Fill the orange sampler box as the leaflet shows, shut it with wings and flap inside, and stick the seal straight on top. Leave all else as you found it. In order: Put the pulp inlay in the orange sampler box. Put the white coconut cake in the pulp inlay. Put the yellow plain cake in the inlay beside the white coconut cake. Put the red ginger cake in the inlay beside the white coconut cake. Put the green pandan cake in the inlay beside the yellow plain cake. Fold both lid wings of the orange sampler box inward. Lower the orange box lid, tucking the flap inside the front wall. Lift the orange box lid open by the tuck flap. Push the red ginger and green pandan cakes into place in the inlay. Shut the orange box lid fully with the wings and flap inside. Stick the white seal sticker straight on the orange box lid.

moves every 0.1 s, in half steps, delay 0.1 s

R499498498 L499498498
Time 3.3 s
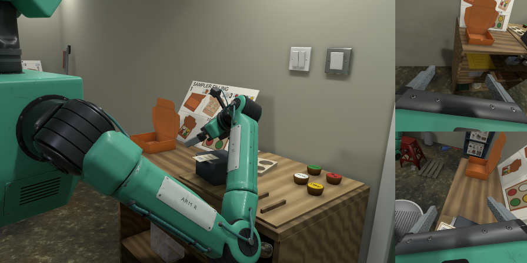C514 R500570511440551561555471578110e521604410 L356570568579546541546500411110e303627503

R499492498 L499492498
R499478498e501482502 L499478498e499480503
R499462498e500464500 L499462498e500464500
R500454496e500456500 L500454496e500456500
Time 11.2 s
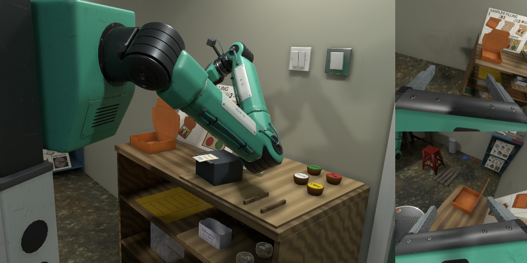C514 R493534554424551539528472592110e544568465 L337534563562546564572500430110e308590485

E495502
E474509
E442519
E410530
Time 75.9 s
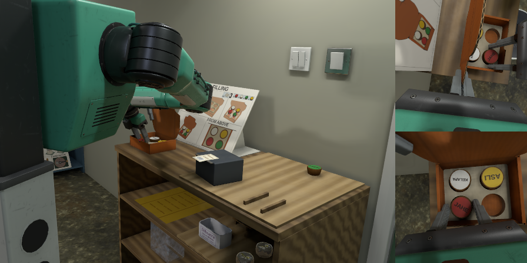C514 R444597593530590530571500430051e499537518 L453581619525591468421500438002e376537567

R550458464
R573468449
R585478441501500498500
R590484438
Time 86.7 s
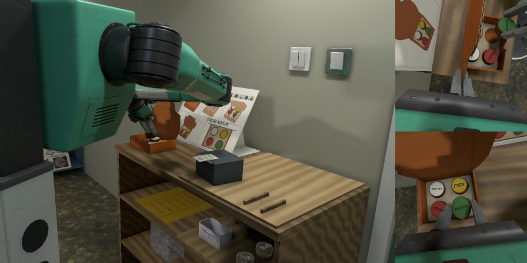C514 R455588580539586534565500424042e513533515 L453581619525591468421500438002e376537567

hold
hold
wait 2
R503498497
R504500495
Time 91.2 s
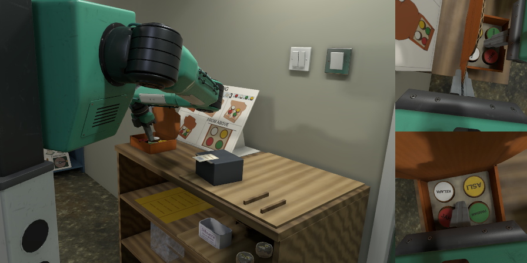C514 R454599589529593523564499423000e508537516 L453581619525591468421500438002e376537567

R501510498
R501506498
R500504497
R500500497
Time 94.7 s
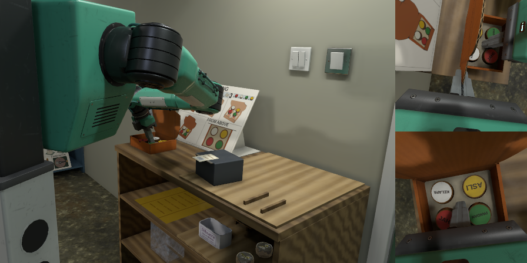C514 R454601590529593523564499423000e508538515 L453581619525591468421500438002e376537567

R501474498
R503448497500498500514
R508438494500492500500
R516444490497482500500
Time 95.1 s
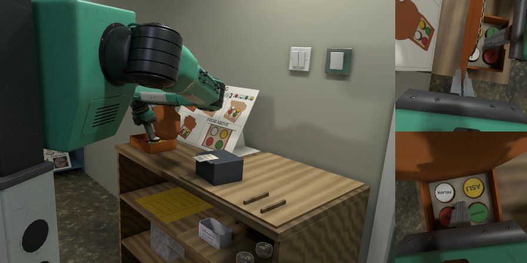C514 R455594590529593524565500424010e509536516 L453581619525591468421500438002e376537567

R526454485494472500500
R531462482493466499500
R533466480493464499500
R530466481494464500500
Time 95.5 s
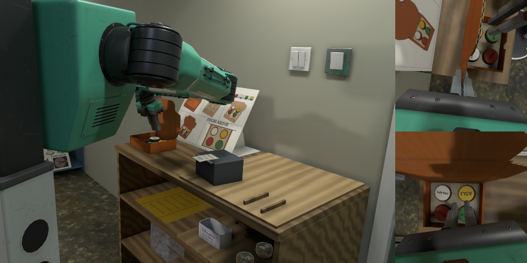C514 R461584586523594526582496443014e521529513 L453581619525591468421500438002e376537567

R529464478493462502500
R529460478492462501500
R527460478493464499500
R524458478494464500500
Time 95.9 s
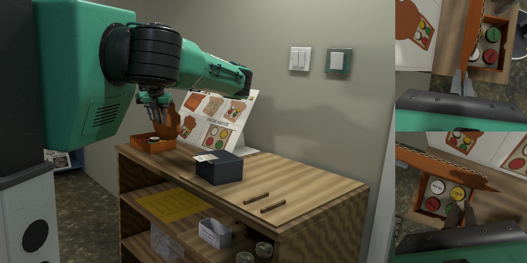C514 R467577582516595526594494465014e529525509 L453581619525591468421500438002e376537567

R522458477493462502500
R524458478492462501500
R521460481493464499500
R519464484494464500500
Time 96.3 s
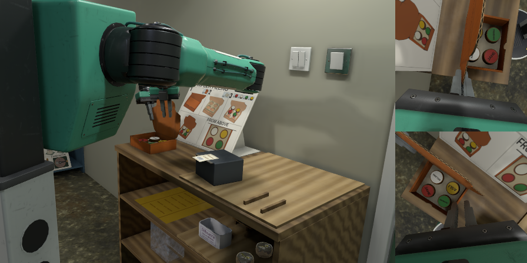C514 R472568578508597525600494493014e537519504 L453581619525591468421500438002e376537567

R520466488493464502500
R519470493492464501500
R518476497492462501500
R519482503494462500500
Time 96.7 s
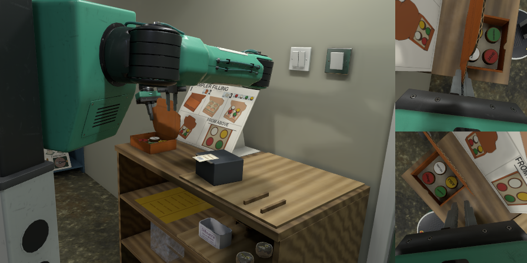C514 R476561576500598520598495522014e542515501 L453581619525591468421500438002e376537567

R519486508494464500500
R518490510493464502500
R517494514493464502500
R517498517494466500500
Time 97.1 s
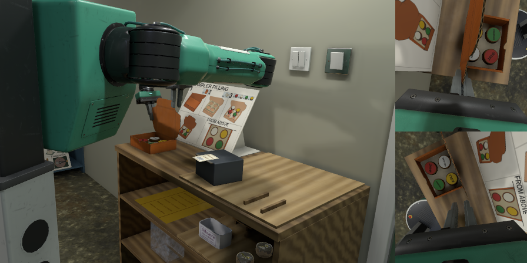C514 R481559579493599514586499551014e543513500 L453581619525591468421500438002e376537567

R512500513497472500500
R509500508497480500500
hold
R502498501500498500500
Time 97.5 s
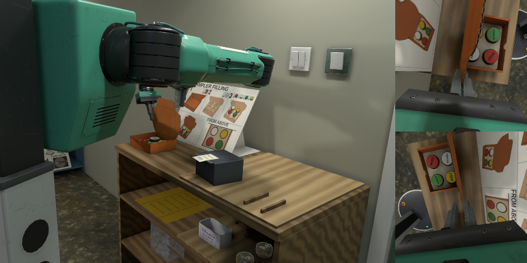C514 R483559581491599510577500564014e542513501 L453581619525591468421500438002e376537567

hold
R500498497
R498502496
R497516497
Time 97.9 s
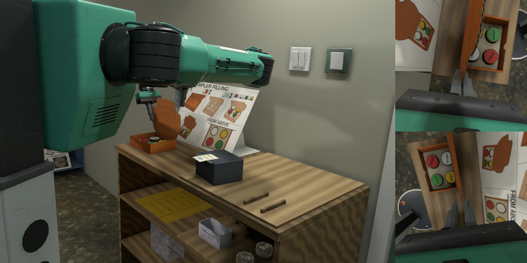C514 R483559582491599510577500564014e542513501 L453581619525591468421500438002e376537567

R496534499
R494542500
R492542501500502503500
R493538499
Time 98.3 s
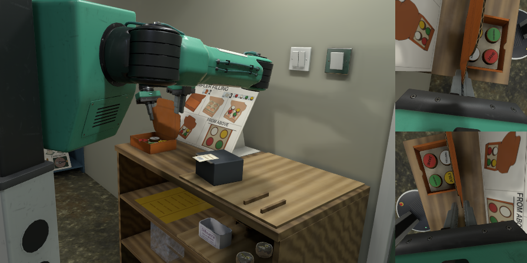C514 R482568582490599510577501563014e541518501 L453581619525591468421500438002e376537567

R494530498
R493516496501508498500
R491504495500518500500
R490498494500528500500 L498498496500498500500
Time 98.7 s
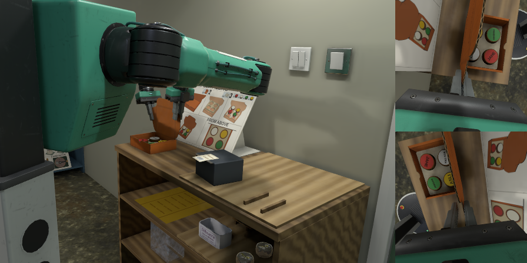C514 R481572582491599511580501560014e541520501 L453581619525591468421500438002e376537567

R491498495500532500500 L498498496500494500500
R491498495500534500500 L495498496500488500500
R493498496500536500500 L495498496500484500500
R491498498501534498500 L495498493500478500500
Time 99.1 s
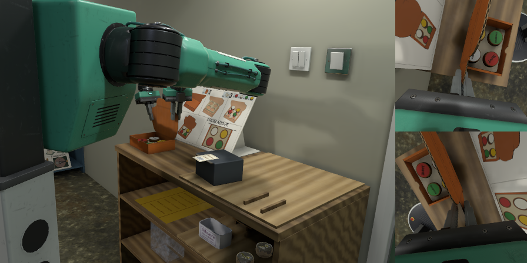C514 R479572581494599513594501535014e540521502 L452581619528591470426500432002e373539567

R491498498501534498500 L494498492500470500500
R491498498501532498500 L494498492501466498500
R491498498501530498500 L494498492501466498500
R491498498501530498500 L495498490501466498500
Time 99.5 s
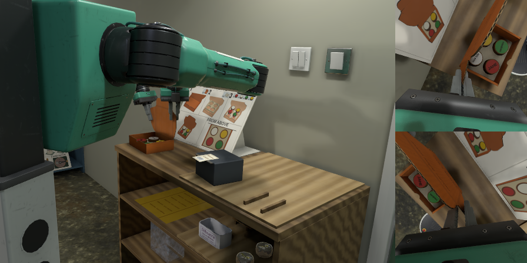C514 R477572581498599514599500514014e539521502 L451581617534591477442501418002e366543566

R493498496503532497500 L495500490503464497500
R491498498503532497500 L495500490503464497500
R491500498504530498500 L496500489503464497500
R491500498505530497500 L496500489503466497500
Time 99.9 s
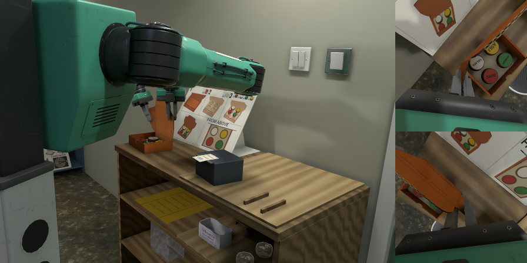C514 R475573581504599516599498487014e537521504 L450581616542590490470504405002e355549564

R491500498505532497500 L496500489501466496500e477526483
R490500499505530497500 L499500489502466494500
R490500499507530495500 L499502489502466494500
R490500499508530497500 L499502486502466494500
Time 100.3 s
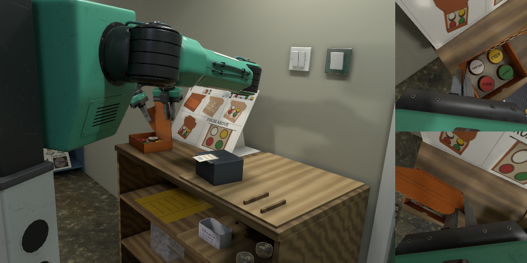C514 R473573581512598518593495464014e534521506 L449581614547588503496506400002e349555560

R490502499508530497500 L499502486502466491500
R492502501508530497500 L499502486502468491500
R492502501510530495500 L499502486502468491500
R492502501511530496500 L502502486502468491500
